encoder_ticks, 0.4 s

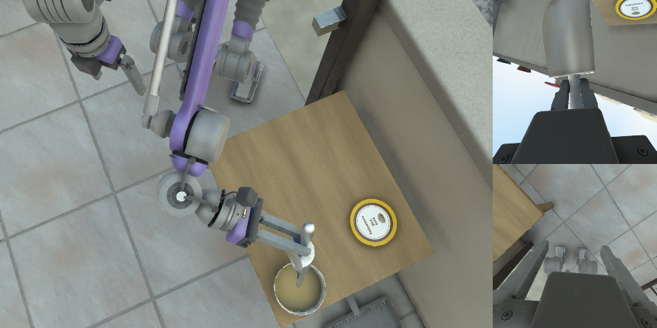R joints -21 16 102 -4 79 21, 443 4 312, 0 0 -100, 0 -100 0, 80. L joints 2 52 109 -70 85 -56, 598 426 274, -2 94 -35, -92 -15 -36, 16. Torso joints 129. Camera 673 343 975, -24 -9 -97, -35 93 0
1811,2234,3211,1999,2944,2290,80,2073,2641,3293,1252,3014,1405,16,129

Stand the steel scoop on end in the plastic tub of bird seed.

1811,2234,3211,1999,2945,2290,80,2085,2667,3275,1218,2922,1230,0,129
